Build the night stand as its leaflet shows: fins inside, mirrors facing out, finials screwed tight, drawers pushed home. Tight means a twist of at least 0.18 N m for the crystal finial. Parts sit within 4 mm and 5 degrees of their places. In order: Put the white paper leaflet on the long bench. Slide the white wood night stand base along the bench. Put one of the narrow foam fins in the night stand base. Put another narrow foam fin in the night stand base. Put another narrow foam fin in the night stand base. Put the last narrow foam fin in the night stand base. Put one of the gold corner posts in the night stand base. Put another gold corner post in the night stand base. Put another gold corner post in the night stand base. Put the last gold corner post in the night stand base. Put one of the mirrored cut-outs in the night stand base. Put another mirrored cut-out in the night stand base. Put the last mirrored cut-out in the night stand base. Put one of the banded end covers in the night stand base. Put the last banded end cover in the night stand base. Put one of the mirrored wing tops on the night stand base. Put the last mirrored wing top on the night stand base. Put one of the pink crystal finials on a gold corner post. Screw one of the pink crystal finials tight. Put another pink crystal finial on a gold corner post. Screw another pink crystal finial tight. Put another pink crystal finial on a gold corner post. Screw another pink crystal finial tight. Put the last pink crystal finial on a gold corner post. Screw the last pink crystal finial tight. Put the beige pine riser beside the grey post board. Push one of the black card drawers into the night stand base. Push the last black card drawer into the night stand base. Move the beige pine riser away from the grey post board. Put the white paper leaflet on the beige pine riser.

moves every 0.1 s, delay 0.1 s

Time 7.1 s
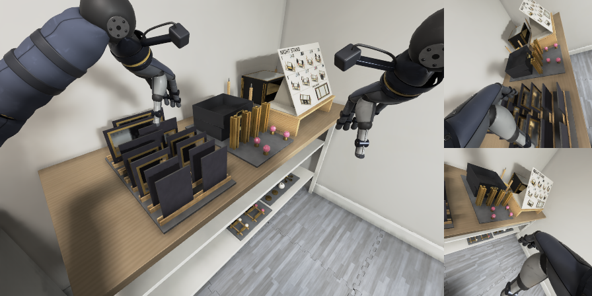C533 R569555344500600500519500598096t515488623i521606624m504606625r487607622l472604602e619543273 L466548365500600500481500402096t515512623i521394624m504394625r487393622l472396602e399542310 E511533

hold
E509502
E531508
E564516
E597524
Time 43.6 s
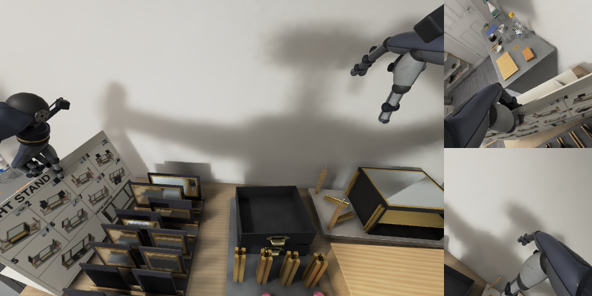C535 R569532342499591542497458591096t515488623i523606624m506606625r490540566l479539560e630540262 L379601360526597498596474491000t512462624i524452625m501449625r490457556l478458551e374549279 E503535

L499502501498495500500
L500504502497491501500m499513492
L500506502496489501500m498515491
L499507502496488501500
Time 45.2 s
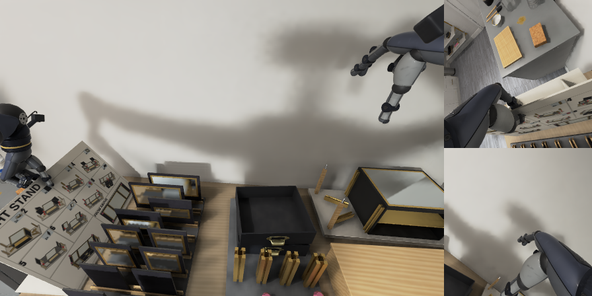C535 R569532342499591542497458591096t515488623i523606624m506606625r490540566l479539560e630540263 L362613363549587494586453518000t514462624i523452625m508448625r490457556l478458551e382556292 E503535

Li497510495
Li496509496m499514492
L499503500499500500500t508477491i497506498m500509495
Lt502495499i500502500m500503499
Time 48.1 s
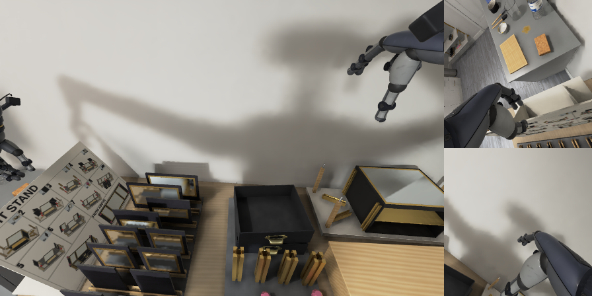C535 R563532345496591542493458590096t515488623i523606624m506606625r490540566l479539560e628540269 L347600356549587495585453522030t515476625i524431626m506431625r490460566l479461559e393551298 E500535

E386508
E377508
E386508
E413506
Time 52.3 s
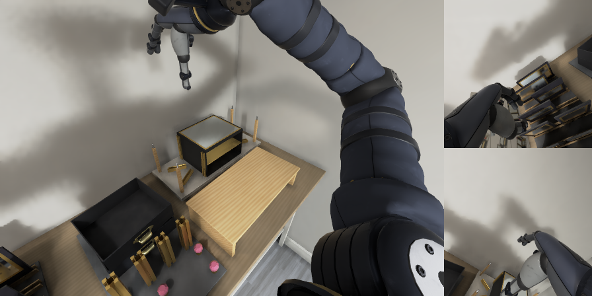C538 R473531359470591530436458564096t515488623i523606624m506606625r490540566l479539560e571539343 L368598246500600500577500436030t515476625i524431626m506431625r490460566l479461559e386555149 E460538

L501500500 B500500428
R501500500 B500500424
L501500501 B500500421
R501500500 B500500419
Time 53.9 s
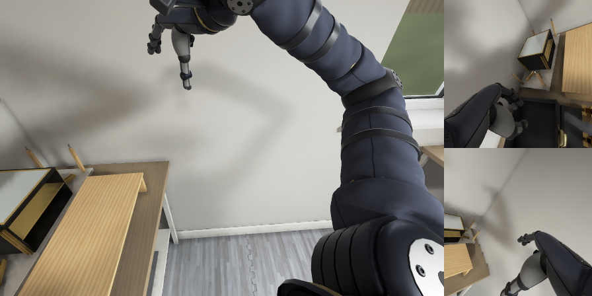C538 R473531359470591530436458564096t515488623i523606624m506606625r490540566l479539560e573539342 L368598246500600500577500436030t515476625i524431626m506431625r490460566l479461559e385555150 E460538

R498500499 L499500499 B500500484
L499500498
hold
hold
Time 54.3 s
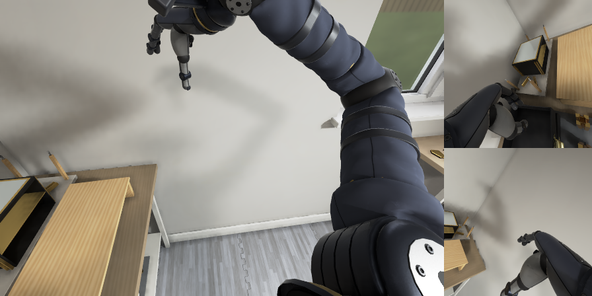C538 R472531359470591530436458564096t515488623i523606624m506606625r490540566l479539560e571539343 L368598246500600500577500436030t515476625i524431626m506431625r490460566l479461559e386556148 E460538

hold
hold
hold
E508500
E531500
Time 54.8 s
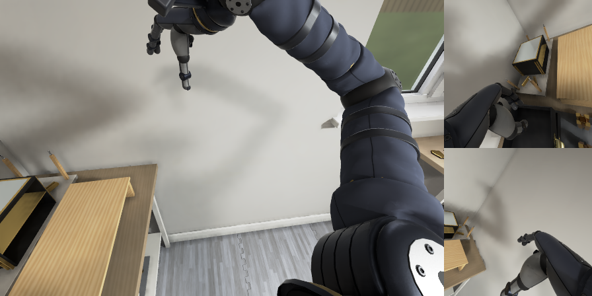C538 R473531359470591530436458564096t515488623i523606624m506606625r490540566l479539560e571539343 L368599246500600500576500436030t515476625i524431626m506431625r490460566l479461559e386556148 E460538

E564501
E597501
E621501
E632501
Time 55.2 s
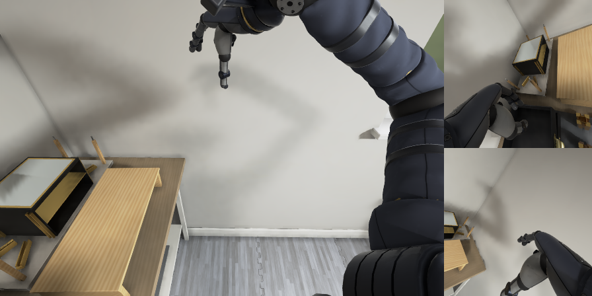C538 R501531362477591535451458576096t515488623i523606624m506606625r490540566l479539560e594539326 L375598273500600500561500421030t515476625i524431626m506431625r490460566l479461559e372556175 E472538

E627501
E606501
E572501
hold
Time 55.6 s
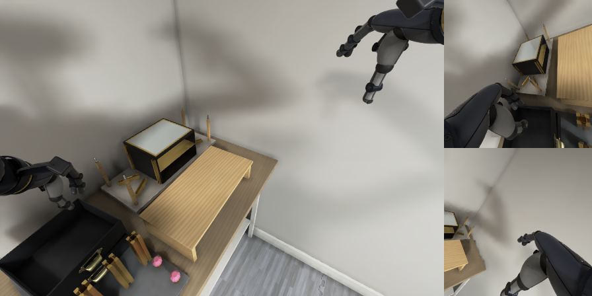C538 R569531342498591542497458591096t515488623i523606624m506606625r490540566l479539560e630539263 L415598331500600500512500401030t515476625i524431626m506431625r490460566l479461559e362555248 E503538

hold
hold
hold
hold
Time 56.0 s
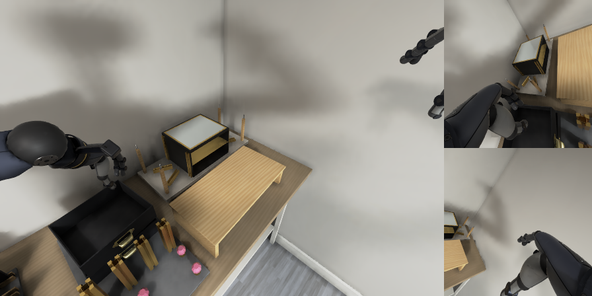C538 R583531332504591542509458590096t515488623i523606624m506606625r490540566l479539560e634539246 L430598342500600500498500400030t515476625i524431626m506431625r490460566l479461559e366555266 E511539

hold
L500500500500501500500i500499500m501499500
L502500502498505500500t500503500i500497500m501497500
L504500505494511500500
L508500511491518502500m500498500
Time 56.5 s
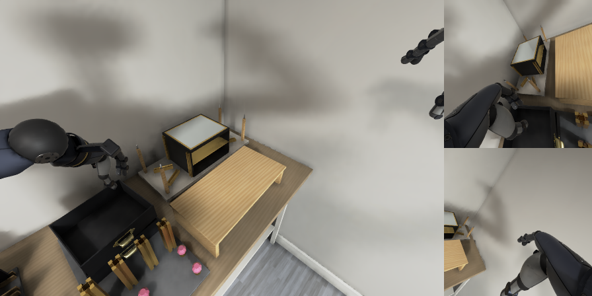C538 R584531332504591542509458590096t515488623i523606624m506606625r490540566l479539560e634539246 L431598343500600496490496401034t515478625i524428626m507429625r490460566l479461559e366555268 E511539

L513500516488525503500
L518501521486530505500
L521502524485532507500
L524502525486533509500
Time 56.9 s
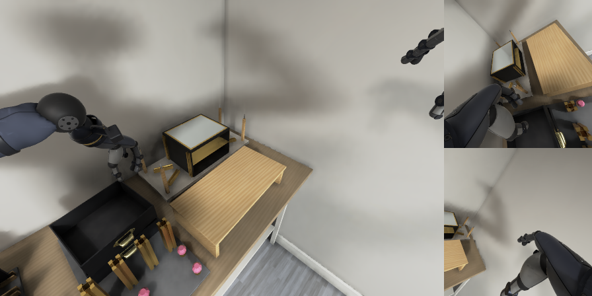C538 R584531332504591542509458590096t515488623i523606624m506606625r490540566l479539560e634539246 L436599349490598481457478412036t515479625i524428626m507428625r490460566l479461559e371552279 E511539

L525502524487534510500e539485553
L525503524488534512500e545487551
L525503524490533513500e550488547
L526505523492533514500
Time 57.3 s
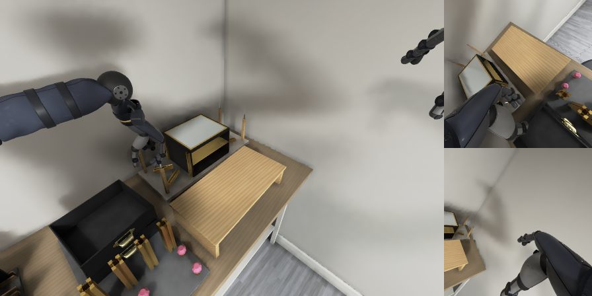C538 R584531332504591542509458590096t515488623i523606624m506606625r490540566l479539560e634539246 L447600360459587474425452454036t515479625i524428626m507428625r490460566l479461559e393545307 E511539

L525504523495534515500
L525506522496534517500
L525507521498534517500
L525507521500534517500
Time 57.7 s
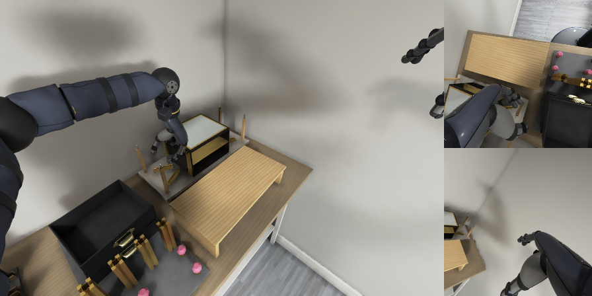C538 R584530332504591542509458590096t515488623i523606624m506606625r490540566l479539560e633539246 L457602371432573497427432496036t515479625i524428626m507428625r490460566l479461559e416543320 E511539

L523508521502534517500e544497513
L522509520505534516500
L522510520507534515500
L521513519508534515500
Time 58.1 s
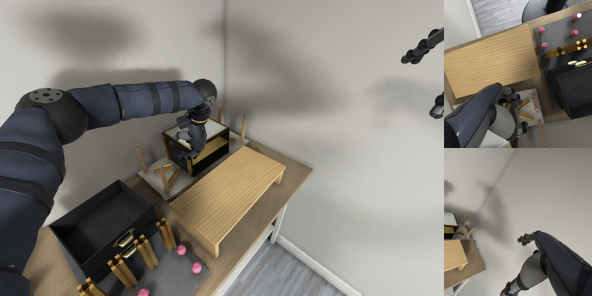C538 R583531332504591542509458590096t515488623i523606624m506606625r490540566l479539560e633539246 L466605382424554538452416523036t515479625i524428626m507428625r490460566l479461559e432544325 E511539

L519514519510534514500
L518516518512534512500e507500501
L516519517513533511500
L514524516514532509500
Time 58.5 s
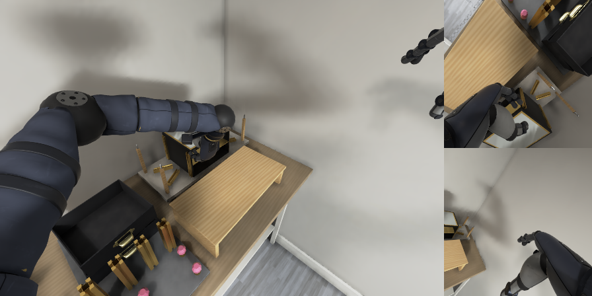C538 R583531332504591542509458590096t515488623i523606624m506606625r490540566l479539560e633539246 L474610390441533574479406526036t515479625i524428626m507428625r490460566l479461559e436545326 E511539

L511530516513531507500
L504532519509522504500
L497530522505513502500
L494522521
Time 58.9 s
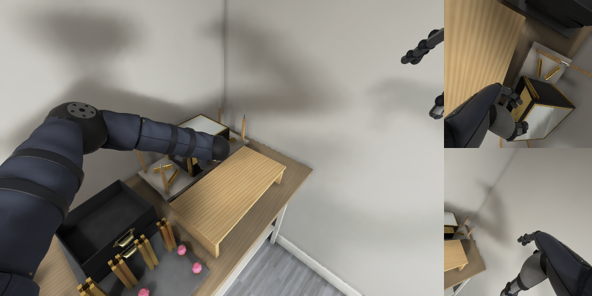C538 R584531332504591542509458590096t515488623i523606624m506606625r490540566l479539560e634539246 L479622399471515595496401515036t515479625i524428626m507428625r490460566l479461559e435550326 E511539

L494514517
L496506510501500499500
L498502503
hold
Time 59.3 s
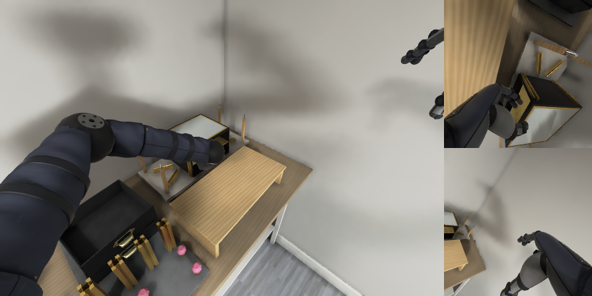C538 R584531332504591542509458590096t515488623i523606624m506606625r490540566l479539560e633539246 L477627405474514596496401513036t515479625i524428626m507428625r490460566l479461559e436556326 E511539

hold
L498502506
L497504513
L496505517
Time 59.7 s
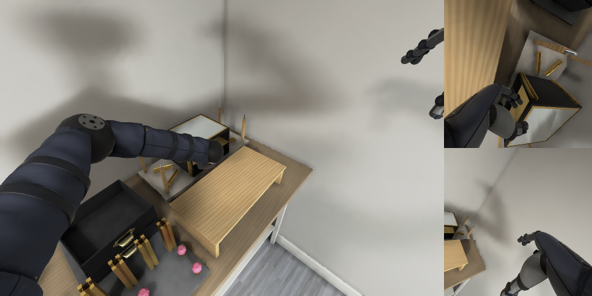C538 R584531332504591542509458590096t515488623i523606624m506606625r490540566l479539560e634539246 L477628408474514596496401513036t515479625i524428626m507428625r490460566l479461559e437557327 E511539

L495504518e508505501
L495503518
L496502516
L496503514
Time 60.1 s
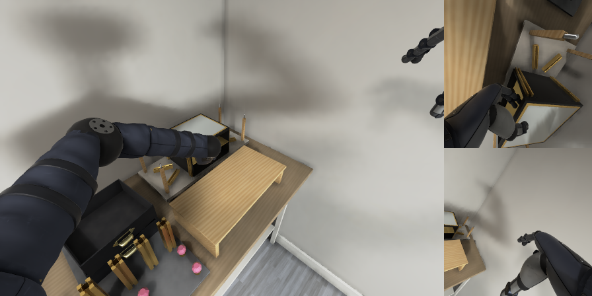C538 R584530332504591542509458590096t515488623i523606624m506606625r490540566l479539560e633539246 L475629415474514596496401513036t515479625i524428626m507428625r490460566l479461559e439558327 E511539

L496502513
L497501508
hold
hold
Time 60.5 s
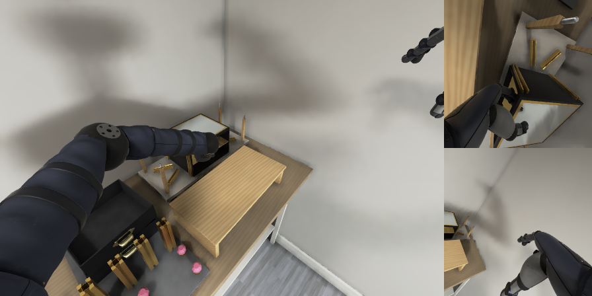C538 R584530332504591542509458590096t515488623i523606624m506606625r490540566l479539560e633539246 L474630419474514596496401513036t515479625i524428626m507428625r490460566l479461559e442561327 E511539

Lt500495500i500505500m500504500
Lt500494500i500506500m500505500
Lt500494500i500506500m500505500
Lt500495500i500506500m500505500
Lt500495500i500506500m500505500
